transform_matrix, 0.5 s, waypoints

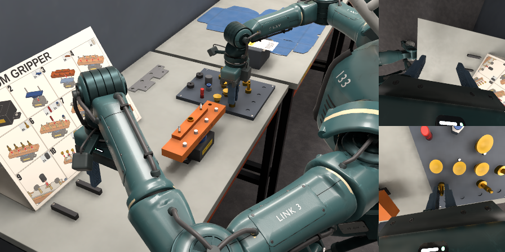R 438 -226 27, 0 0 -100, 0 -100 0, 14. L 435 362 171, 1 1 -100, 100 -2 1, 76. Base. Camera 75 758 699, 37 -71 -60, -89 -46 0
right matrix: 1.000 0.003 -0.001 0.438 0.003 -1.000 0.000 -0.226 -0.001 0.000 -1.000 0.027; gripper: 0.014
left matrix: 0.020 1.000 0.011 0.435 1.000 -0.020 0.015 0.362 0.015 0.011 -1.000 0.171; gripper: 0.076
base: 0.000 0.000 0.000

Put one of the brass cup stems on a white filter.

right matrix: 1.000 0.002 0.000 0.438 0.002 -1.000 0.000 -0.224 0.000 0.000 -1.000 0.042; gripper: 0.000
